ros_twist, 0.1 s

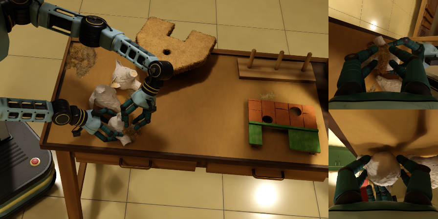R 558 280 37, 38 72 -59, -89 46 0, 53, tips 19 -34 131, 19 35 131, -19 44 131, -19 -42 131. L 603 317 83, -1 -56 -83, -47 -73 50, 21, tips 18 19 131, 19 -18 131, -19 -20 131, -19 21 131. Camera 1375 -338 1342, -45 47 -76, 67 74 7

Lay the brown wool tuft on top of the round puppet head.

right_twist: {linear: {x: 0.000, y: 0.000, z: 0.000}, angular: {x: 0.00, y: 0.00, z: 0.00}}
right_gripper: {position: 0.037}
right_thumb: {thumb_x: 0.000, thumb_y: 0.000, thumb_z: 0.000}
right_index: {index_x: 0.000, index_y: 0.000, index_z: 0.000}
right_middle: {middle_x: 0.000, middle_y: 0.000, middle_z: 0.000}
right_ring: {ring_x: 0.000, ring_y: 0.000, ring_z: 0.000}
left_twist: {linear: {x: 0.000, y: 0.000, z: 0.000}, angular: {x: 0.00, y: 0.00, z: 0.00}}
left_gripper: {position: 0.012}
left_thumb: {thumb_x: 0.000, thumb_y: -0.017, thumb_z: 0.000}
left_index: {index_x: 0.000, index_y: 0.018, index_z: 0.000}
left_middle: {middle_x: 0.000, middle_y: 0.015, middle_z: 0.000}
left_ring: {ring_x: 0.000, ring_y: -0.012, ring_z: 0.000}
